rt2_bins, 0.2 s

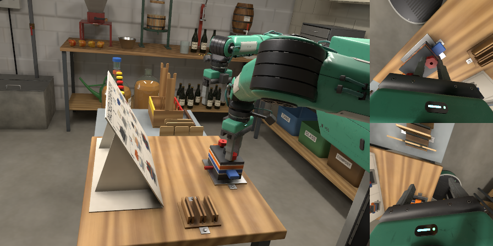R 388 -431 169, 0 0 -100, -87 -49 0, 90. L 394 -127 95, 0 1 -100, 74 68 1, 32. Camera 708 642 529, -18 -90 -39, -98 15 10

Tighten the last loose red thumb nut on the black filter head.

0 128 128 128 128 128 128 47 128 128 128 128 129 75 255
